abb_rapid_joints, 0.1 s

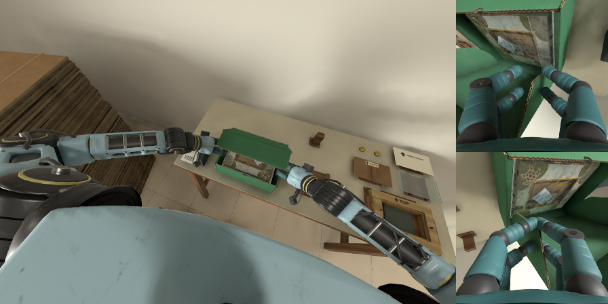R joints 13 59 -54 129 14 -43 -19, 420 -114 179, 61 43 -67, -20 90 39, 0, tips 20 2 128, 19 10 131, -19 11 132, -19 -2 128. L joints 26 69 -63 123 -141 28 142, 438 153 176, 52 -51 -69, 32 86 -39, 25, tips 19 20 131, 19 -21 131, -19 -21 131, -19 21 131. Torso joints 866. Base. Camera 115 20 729, 48 16 -86, 31 -95 0
T_ROB_R: MoveAbsJ [12.9,59.0,-54.3,129.3,14.1,-42.6,-18.6], vmax, fine, tool0;
T_ROB_R: g_MoveTo 0.0;
T_ROB_R: Set_thumb [19.6,1.6,128.4];
T_ROB_R: Set_index [18.6,9.9,131.3];
T_ROB_R: Set_middle [-18.6,10.8,131.6];
T_ROB_R: Set_ring [-18.6,-1.6,127.7];
T_ROB_L: MoveAbsJ [25.8,69.1,-62.5,122.7,-140.6,27.9,141.9], vmax, fine, tool0;
T_ROB_L: g_MoveTo 25.0;
T_ROB_L: Set_thumb [18.7,20.5,131.2];
T_ROB_L: Set_index [18.6,-20.7,131.0];
T_ROB_L: Set_middle [-18.6,-20.6,131.0];
T_ROB_L: Set_ring [-18.6,20.9,131.3];
Set_torso [865.6];
Set_base [0.0,0.0,0.0];

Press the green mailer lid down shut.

T_ROB_R: MoveAbsJ [14.0,58.8,-55.0,128.6,16.2,-42.6,-20.0], vmax, fine, tool0;
T_ROB_R: g_MoveTo 0.1;
T_ROB_R: Set_thumb [18.6,12.2,122.2];
T_ROB_R: Set_index [18.6,-14.4,117.8];
T_ROB_R: Set_middle [-18.6,-16.6,116.4];
T_ROB_R: Set_ring [-18.6,18.7,116.3];
T_ROB_L: MoveAbsJ [25.9,69.3,-62.6,122.6,-140.2,27.6,141.6], vmax, fine, tool0;
T_ROB_L: g_MoveTo 24.8;
T_ROB_L: Set_thumb [18.7,20.4,131.3];
T_ROB_L: Set_index [18.6,-20.4,131.0];
T_ROB_L: Set_middle [-18.6,-21.1,130.9];
T_ROB_L: Set_ring [-18.6,20.7,131.2];
Set_base [0.1,-0.2,0.0];
